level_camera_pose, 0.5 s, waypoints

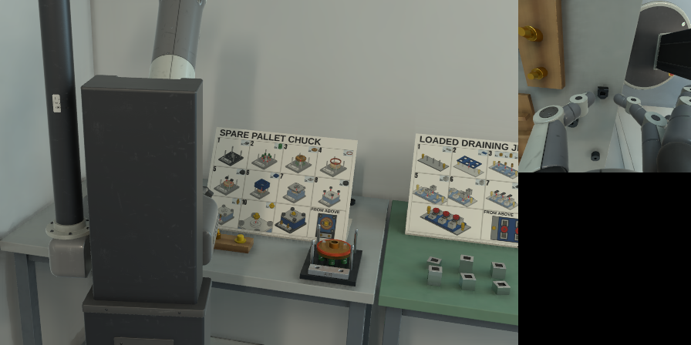R -201 779 1603, -1 100 -4, -16 -4 -99, 32, tips 0 -29 176, 30 125 157, 0 26 178, -30 120 161. Base. Camera 1575, 1 34 94, 100 -3 0
R450695651499600496484496401032t500500500i500500500m500500500r500500500 B500500500

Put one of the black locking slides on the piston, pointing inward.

R449700651499600496480496402032r500502498
